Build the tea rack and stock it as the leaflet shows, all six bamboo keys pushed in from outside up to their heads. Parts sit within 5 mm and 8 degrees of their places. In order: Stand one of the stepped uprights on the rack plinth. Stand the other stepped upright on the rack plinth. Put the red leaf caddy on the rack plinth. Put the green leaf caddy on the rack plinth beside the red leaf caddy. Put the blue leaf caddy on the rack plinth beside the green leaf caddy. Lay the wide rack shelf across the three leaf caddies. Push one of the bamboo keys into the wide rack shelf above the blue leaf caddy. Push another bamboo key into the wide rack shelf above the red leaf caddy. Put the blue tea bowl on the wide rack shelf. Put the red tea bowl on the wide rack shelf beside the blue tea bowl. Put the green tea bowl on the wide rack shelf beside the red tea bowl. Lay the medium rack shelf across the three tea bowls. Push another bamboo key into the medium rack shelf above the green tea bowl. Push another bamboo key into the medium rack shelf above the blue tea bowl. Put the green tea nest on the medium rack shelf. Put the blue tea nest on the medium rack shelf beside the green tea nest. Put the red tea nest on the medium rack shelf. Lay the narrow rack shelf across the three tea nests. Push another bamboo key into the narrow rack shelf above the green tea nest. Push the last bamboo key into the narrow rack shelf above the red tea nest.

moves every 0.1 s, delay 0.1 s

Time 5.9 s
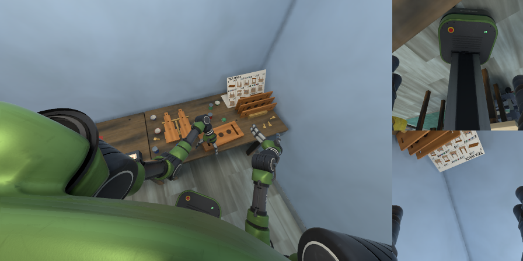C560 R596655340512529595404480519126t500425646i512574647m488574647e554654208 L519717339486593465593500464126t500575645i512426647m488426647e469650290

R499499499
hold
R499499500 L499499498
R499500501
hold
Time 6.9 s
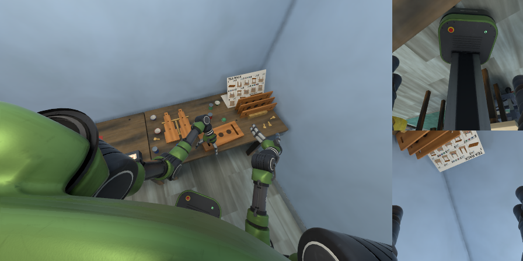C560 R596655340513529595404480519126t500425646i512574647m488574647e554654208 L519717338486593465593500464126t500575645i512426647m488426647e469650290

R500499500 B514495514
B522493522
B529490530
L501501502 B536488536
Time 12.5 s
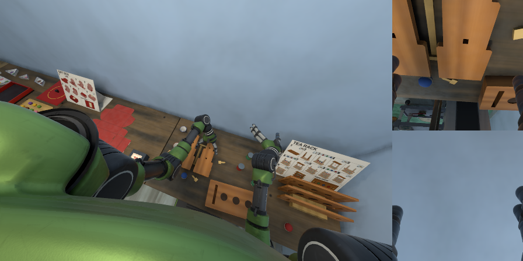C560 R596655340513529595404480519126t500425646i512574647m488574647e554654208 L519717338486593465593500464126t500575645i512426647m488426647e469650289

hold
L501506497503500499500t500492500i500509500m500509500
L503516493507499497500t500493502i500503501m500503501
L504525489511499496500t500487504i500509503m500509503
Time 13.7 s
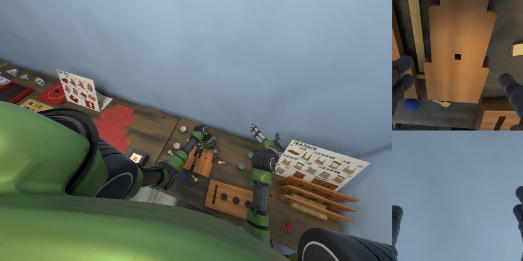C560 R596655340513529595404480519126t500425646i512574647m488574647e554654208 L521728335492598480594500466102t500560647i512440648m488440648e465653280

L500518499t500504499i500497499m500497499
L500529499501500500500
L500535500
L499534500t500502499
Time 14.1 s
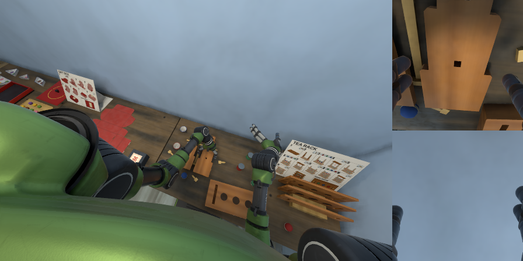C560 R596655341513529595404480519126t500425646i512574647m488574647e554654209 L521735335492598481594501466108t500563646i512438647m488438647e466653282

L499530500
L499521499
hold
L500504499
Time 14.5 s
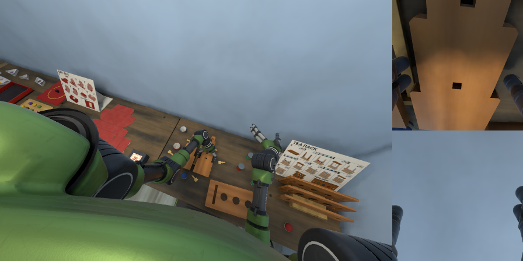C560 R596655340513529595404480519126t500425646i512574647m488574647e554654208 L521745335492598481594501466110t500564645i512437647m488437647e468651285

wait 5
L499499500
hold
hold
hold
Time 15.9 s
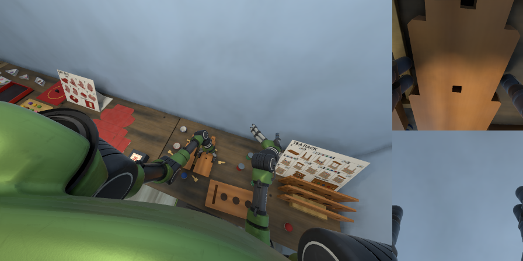C560 R596655340513529595404480519126t500425646i512574647m488574647e554654208 L521745335492598481594501466102t500559645i512440647m488440647e468651286

Lt500495500i500504500m500504500
Lt500495500i500504500m500504500
Lt500495500i500504500m500504500
Lt500499500i500505500m500505500
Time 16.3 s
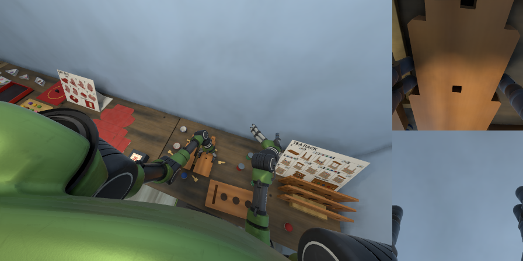C560 R596655340513529595404480519126t500425646i512574647m488574647e554654208 L521745335492598481594501466092t500554645i512445647m488445647e468651286

Li500505500m500505500
Li500505500m500505500
Lt500493500i500503500m500503500
Lt500481499i500511500m500511500
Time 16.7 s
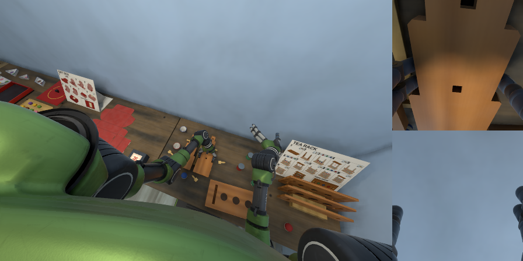C560 R596655340513529595404480519126t500425646i512574647m488574647e554654208 L521745335492598481594501466087t500553645i512449647m488449647e468651286

Lt500470497i500520499m500520499
L500497500t500468496i500524499m500524499
L500488500t500467496i500526498m500526498
L500477500
L499469499
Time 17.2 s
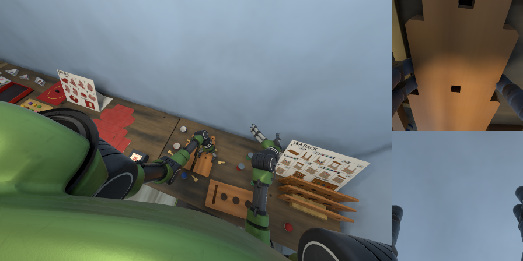C560 R596655340513529595404480519126t500425646i512574647m488574647e554654208 L521744335492598481594501466084t500550645i512449647m488449647e468651285

L499467499
L499476499
hold
hold
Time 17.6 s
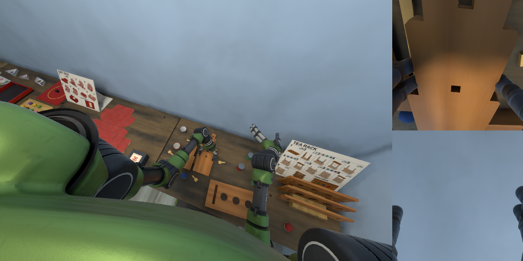C560 R596655340513529595404480519126t500425646i512574647m488574647e554654208 L521734335493598482594501466083t500550645i512449647m488449647e466653281

hold
hold
L509494492499507496500
L518490484499514492500
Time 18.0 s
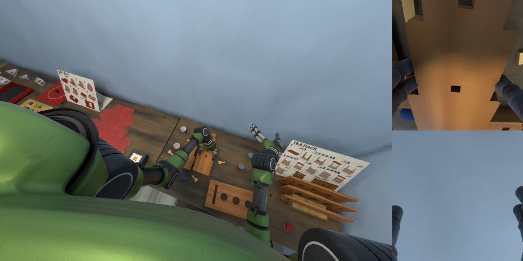C560 R596655340513529595404480519126t500425646i512574647m488574647e554654208 L521734335492598481594501466083t500550645i512449647m488449647e465653281

L528485476499521487500
L532483473500524484500
L534481471500526482500
L534480470501526481500
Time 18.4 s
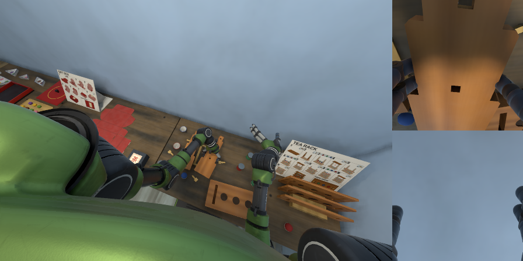C560 R596655340513529595404480519126t500425646i512574647m488574647e554654208 L529730329501598481584489446083t500550645i512449647m488449647e466653280

L534479470501525480500
L534479469502524480500
L534479469502524479500
L534479468503523478500
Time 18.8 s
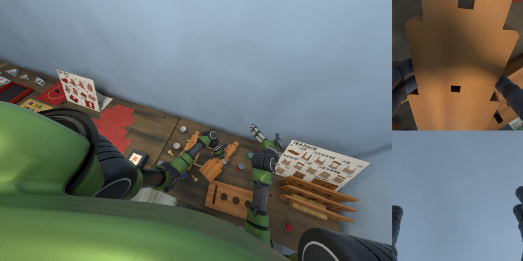C560 R596655340513529595404480519126t500425646i512574647m488574647e554654208 L542723318518596481559474423083t500550645i512449647m488449647e468653278

L534478468503523477500
L533478467503522477500
L534478467504521476500
L534478466504519475500
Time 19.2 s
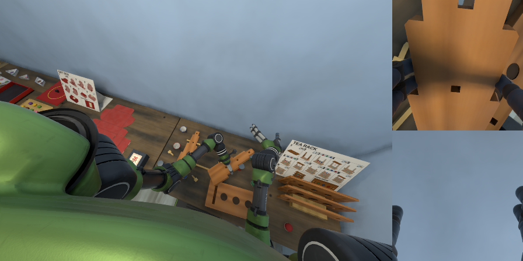C560 R596655340513529595404480519126t500425646i512574647m488574647e554654208 L555716307538590477526466410083t500550645i512449647m488449647e469653277

L534478465505518474500
L534478463505517473500
L534479462505515472500
L533480461505513471500
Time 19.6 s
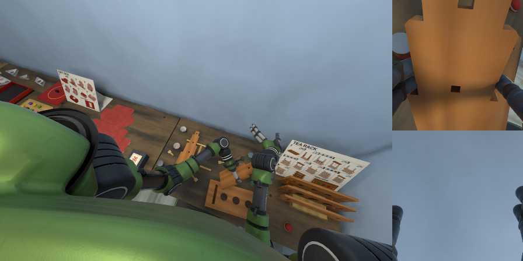C560 R596655340513529595404480519126t500425646i512574647m488574647e554654208 L568709295558577471494469405083t500550645i512449647m488449647e471653275

L533482459506511470500
L533484456506509470500
L533488452506506470500
L533492447505503470500
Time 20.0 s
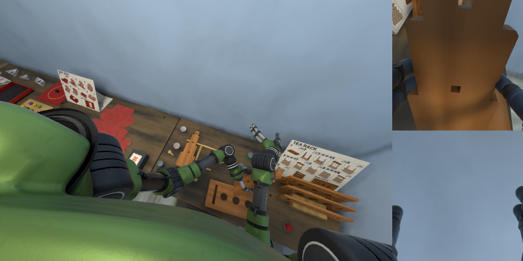C560 R596655341513529595404480519126t500425646i512574647m488574647e554654209 L581702281577555466471482406083t500550645i512449646m488449647e472653273

L531499444504498473500
L529505443502495478500
L523510449500493485500
L517511458500493491500
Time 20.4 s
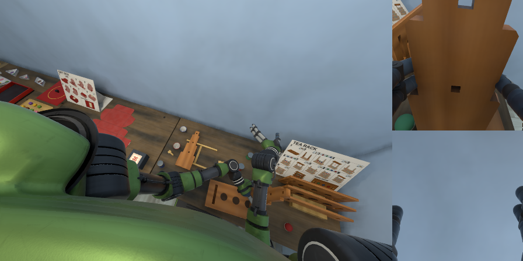C560 R596655341513529595404480519126t500425646i512574647m488574647e554654209 L594700262591529469468498405083t500550645i512449647m488449647e473653269

L509509475500495496500
L503504488500497499500
hold
hold
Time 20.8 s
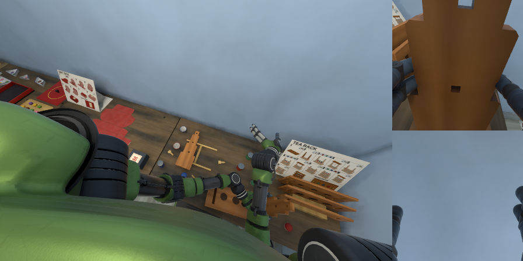C560 R596655341513529595404480519126t500425646i512574647m488574647e554654209 L599703252594521475474501403083t500550645i512449647m488449647e475653266

hold
hold
hold
hold
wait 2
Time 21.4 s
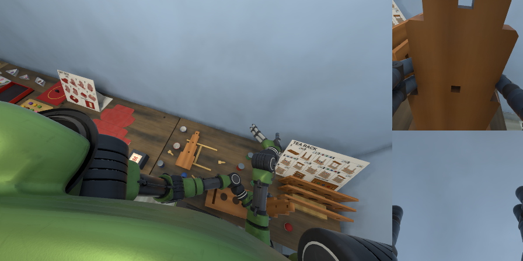C560 R596655341513529595404480519126t500425646i512574647m488574647e554654209 L599703251594522475474500403083t500550645i512449647m488449647e475653266

L498502499500500499500
L498506499
L498508499
L499508499
L499507499
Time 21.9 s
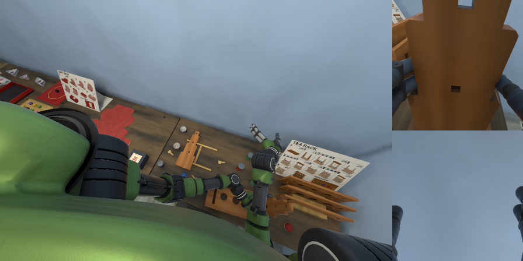C560 R596655341513529595404480519126t500425646i512574647m488574647e554654209 L599705251595521475474500403083t500550645i512449647m488449647e476653266

L498506499
L498503499
hold
hold
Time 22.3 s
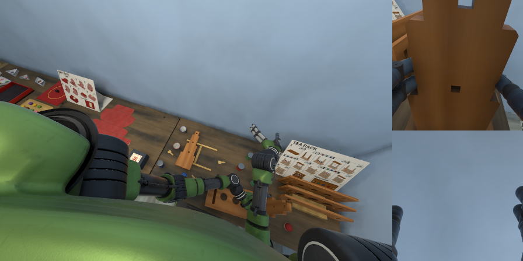C560 R596655341513529595404480519126t500425646i512574647m488574647e554654209 L598708251595521475474500403083t500550645i512449647m488449647e477653266

L499499500
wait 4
L499505499
L499511499
L499515499
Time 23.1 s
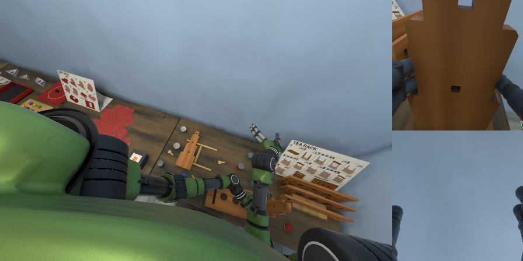C560 R596655341513529595404480519126t500425646i512574647m488574647e554654209 L599708251595521475474500403083t500550645i512449647m488449647e478652267

L499515499
L498510499
L499504499
hold
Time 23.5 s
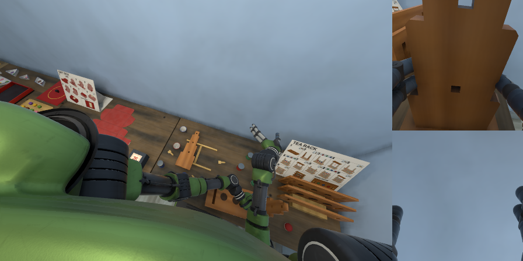C560 R596655341513529595404480519126t500425646i512574647m488574647e554654209 L599714251595521475474500403083t500550645i512449647m488449646e482651267

hold
hold
L499500500t500484499i500514500m500514500
Lt500501500i500500501m500500501
Lt500501500i500498500m500498500
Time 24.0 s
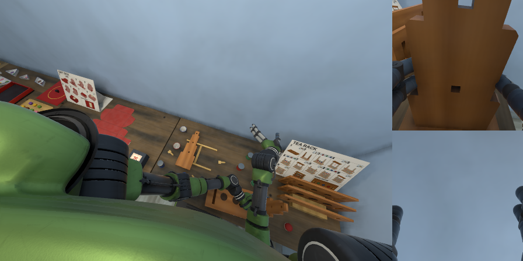C560 R596655341513529595404480519126t500425646i512574647m488574647e554654209 L599714251595521475474500403084t500550645i512449647m488449647e483651268

Lt500502500i500497500m500497500
Lt500503500i500497500m500497500
Lt500509500i500493500m500493500
Lt500513500i500490500m500490500
Lt500509501i500493500m500493500
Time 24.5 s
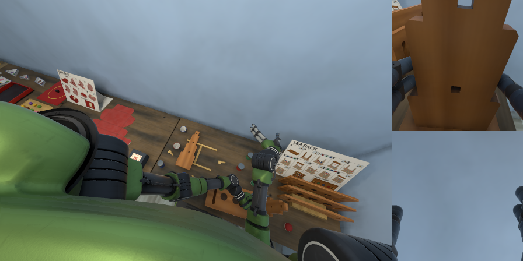C560 R596655341513529595404480519126t500425646i512574647m488574647e554654209 L599714251595521475474500403094t500555645i512444647m488444647e483651268

hold
L498499499
L491497501
L478495504
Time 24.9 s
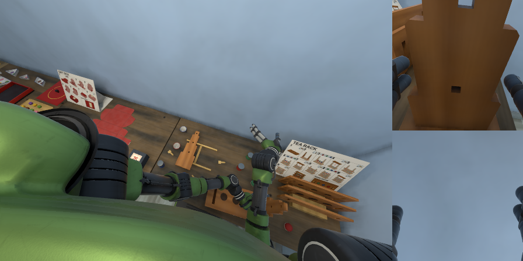C560 R596655341513529595404480519126t500425646i512574647m488574647e554654209 L599714251595521475474500403110t500564646i512437647m488437647e483651268

L465493509498501501500
L456491514493504505500
L452493521489506511500
L451498530486507517500
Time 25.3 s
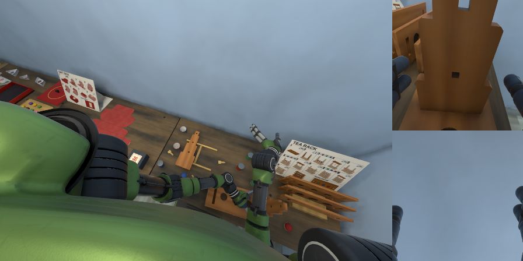C560 R596655341512529595404480519126t500425646i512574647m488574647e554654209 L589712254594522473473497404110t500564646i512437647m488437647e471654266

L451504538486506522500
L453508543487504525500
L455510545489501527500
L456511546491498528500
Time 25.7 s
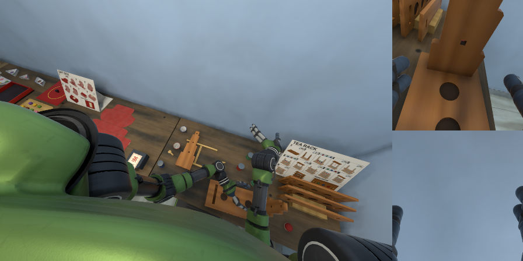C560 R596655341512529595404480519126t500425646i512574647m488574647e554654209 L572713266584538461469474408110t500564646i512437647m488437647e464655267

L456511547493496528500
L457511547495494528500
L457510547496493528500
L457510547496491528500
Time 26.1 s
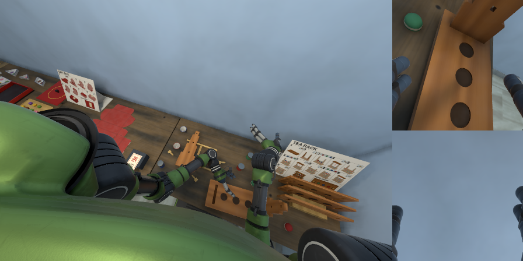C560 R596655341512529595404480519126t500425646i512574647m488574647e554654209 L556718282569560459484457411110t500564646i512437647m488437647e461655269

L457510547497489528500
L457509547497488528500
L456508546498486528500
L456507546498484528500
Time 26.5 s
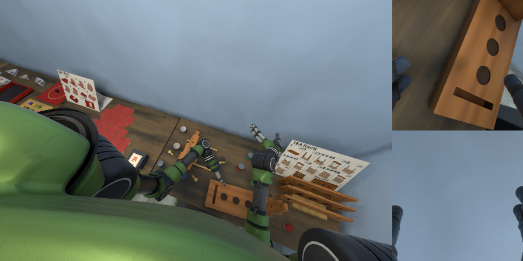C560 R596655341512529595404480519126t500425646i512574647m488574647e554654209 L540722298551578463510452413110t500564646i512437647m488437647e461655271

L455507545499482527500
L455506546500481526500
L454506545500480525500
L454505545501479525500
